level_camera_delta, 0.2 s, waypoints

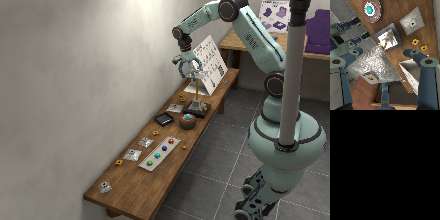R 116 722 1472, 22 97 -9, -7 11 99, 105, tips 0 -63 147, 47 28 147, -55 32 147. Base. Camera 961, -3 54 84, 100 5 0

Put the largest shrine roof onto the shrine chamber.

R500518500500500500485t500505500i500500500m505493501
